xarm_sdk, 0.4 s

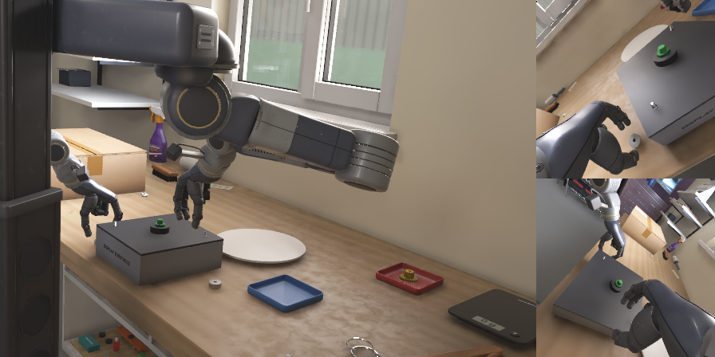R 365 -79 133, 0 1 -100, 62 79 1, 44, tips 15 17 124, 24 76 125, 6 76 125, -10 40 65, -21 40 58. L 414 179 41, 0 0 -100, -87 50 0, 44, tips 15 -17 124, 24 -77 125, 7 -76 126, -10 -40 66, -21 -39 60. Base. Camera -739 -601 523, 93 29 -23, 32 -94 9
right.set_servo_cartesian([365.4, -79.1, 132.8, 179.7, 0.0, 141.8])
right.set_gripper_position(391)
right.move_thumb(14.9, 17.1, 124.1)
right.move_index(23.5, 76.4, 125.3)
right.move_middle(5.8, 76.1, 125.2)
right.move_ring(-9.8, 40.2, 65.0)
right.move_little(-21.1, 39.5, 58.4)
left.set_servo_cartesian([414.3, 178.6, 40.7, -179.8, 0.2, -120.0])
left.set_gripper_position(391)
left.move_thumb(15.1, -17.3, 124.2)
left.move_index(24.1, -76.6, 125.5)
left.move_middle(6.5, -76.4, 125.6)
left.move_ring(-9.5, -40.3, 65.8)
left.move_little(-20.9, -38.9, 59.9)
base.move(0.0, 0.0, 0.0)

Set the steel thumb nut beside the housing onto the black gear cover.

right.set_servo_cartesian([341.1, -142.6, 95.3, 179.6, -0.1, 158.1])
right.set_gripper_position(393)
right.move_thumb(15.0, 16.7, 124.2)
right.move_index(23.5, 76.0, 125.3)
right.move_middle(5.8, 75.7, 125.1)
right.move_ring(-9.9, 39.9, 66.2)
right.move_little(-20.7, 39.6, 59.5)
left.set_servo_cartesian([414.4, 178.8, 40.7, -179.9, 0.2, -120.0])
left.set_gripper_position(394)
left.move_thumb(15.2, -17.0, 124.2)
left.move_index(24.1, -76.7, 125.4)
left.move_ring(-9.5, -40.3, 65.4)
left.move_little(-20.7, -38.9, 59.9)
base.move(0.0, 0.1, 0.0)
